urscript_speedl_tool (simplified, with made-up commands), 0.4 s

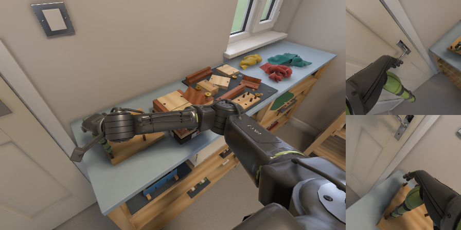R -258 433 337, -23 96 18, -76 -29 58, 96, tips 15 -12 123, 24 106 124, 7 106 125, -10 40 66, -21 39 59. L -498 195 179, 0 100 0, 45 0 -89, 96, tips 15 12 123, 21 -106 124, 4 -106 125, -13 -107 122, -28 -104 102. Base. Camera 512, 0 69 73, 100 0 0

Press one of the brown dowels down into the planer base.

right: speedl(in_tool([-0.001, -0.009, 0.026, 0.00, 0.00, 0.00]), a=5)
right: rq_move(0)
right: set_thumb([0.000, 0.000, 0.000])
right: set_index([0.000, 0.000, 0.000])
right: set_middle([0.000, 0.000, 0.000])
right: set_ring([0.000, 0.000, 0.000])
right: set_little([0.000, 0.000, 0.000])
left: speedl(in_tool([0.000, 0.001, 0.000, 0.00, 0.00, 0.00]), a=5)
left: rq_move(0)
left: set_thumb([0.000, 0.000, 0.000])
left: set_index([0.000, 0.000, 0.000])
left: set_middle([0.000, 0.000, 0.000])
left: set_ring([0.000, 0.000, 0.000])
left: set_little([0.000, 0.000, 0.000])
set_base([0.000, 0.000, 0.000])
